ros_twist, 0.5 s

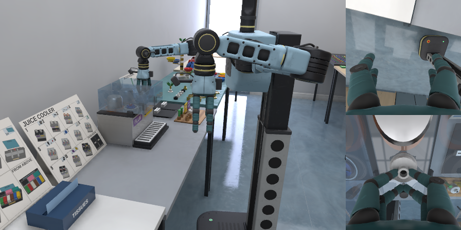R 544 -288 232, 0 -1 -100, -20 -98 1, 16, tips 18 -16 130, 19 16 130, -19 6 127, -19 -6 127. L 235 528 378, 0 0 -100, 0 -100 0, 112, tips 19 66 131, 19 -66 131, -19 -66 131, -19 66 131. Base. Camera 259 1354 677, 7 -94 -33, -100 -8 2

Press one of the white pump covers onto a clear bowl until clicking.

right_twist: {linear: {x: -0.005, y: 0.001, z: 0.025}, angular: {x: 0.01, y: 0.05, z: 0.00}}
right_gripper: {position: 0.001}
right_thumb: {thumb_x: 0.000, thumb_y: -0.004, thumb_z: 0.003}
right_index: {index_x: 0.000, index_y: 0.008, index_z: 0.005}
right_middle: {middle_x: 0.000, middle_y: 0.006, middle_z: 0.004}
right_ring: {ring_x: 0.000, ring_y: -0.008, ring_z: 0.005}
left_twist: {linear: {x: 0.000, y: 0.000, z: 0.000}, angular: {x: 0.00, y: 0.00, z: 0.00}}
left_gripper: {position: 0.112}
left_thumb: {thumb_x: 0.000, thumb_y: 0.000, thumb_z: 0.000}
left_index: {index_x: 0.000, index_y: 0.000, index_z: 0.000}
left_middle: {middle_x: 0.000, middle_y: 0.000, middle_z: 0.000}
left_ring: {ring_x: 0.000, ring_y: 0.000, ring_z: 0.000}
cmd_vel: {linear: {x: 0.000, y: 0.000}, angular: {z: 0.000}}
